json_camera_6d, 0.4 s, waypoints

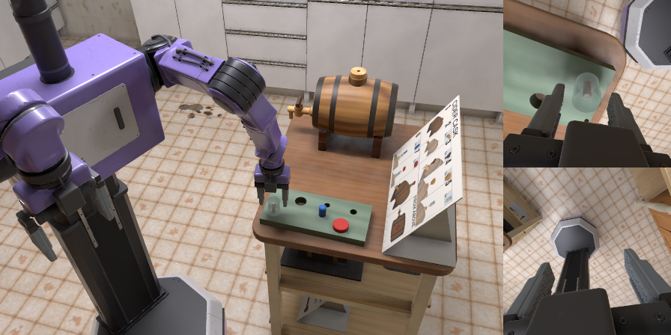R -273 99 747, 7 73 68, -67 54 -51, 94. L 64 95 1386, 7 72 69, -99 -6 16, 58. Base. Camera 1098, -7 -73 -68
{"right": {"position": [-0.273, 0.099, 0.747], "rotation": [0.737, 0.423, -0.527, -0.673, 0.538, -0.508], "gripper": 0.094}, "left": {"position": [0.064, 0.095, 1.386], "rotation": [-0.157, 0.686, -0.710, -0.985, -0.061, 0.159], "gripper": 0.058}, "base": [0.000, 0.000, 0.000]}

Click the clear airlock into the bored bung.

{"right": {"position": [-0.273, 0.099, 0.747], "rotation": [0.737, 0.423, -0.527, -0.673, 0.538, -0.508], "gripper": 0.094}, "left": {"position": [0.065, 0.112, 1.402], "rotation": [-0.158, 0.686, -0.710, -0.985, -0.060, 0.161], "gripper": 0.058}, "base": [0.000, 0.000, 0.000]}
